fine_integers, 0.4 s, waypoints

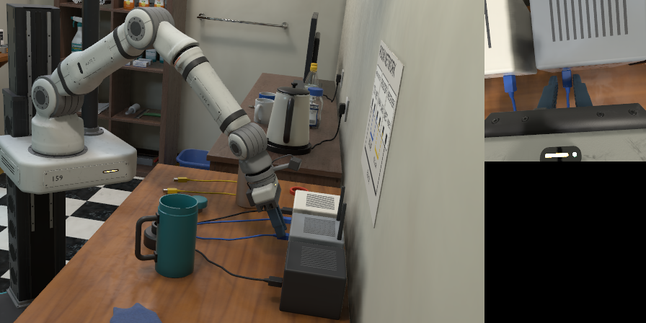R 727 291 61, 31 31 -90, 71 -70 0, 23. Base. Camera 1637 -554 627, -75 58 -31, 59 80 9
72738,29110,6118,-26770,-11202,-6176,2294,0,0,0

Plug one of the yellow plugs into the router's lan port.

65871,28798,12146,-28027,-7171,-5738,3594,-7,1,0
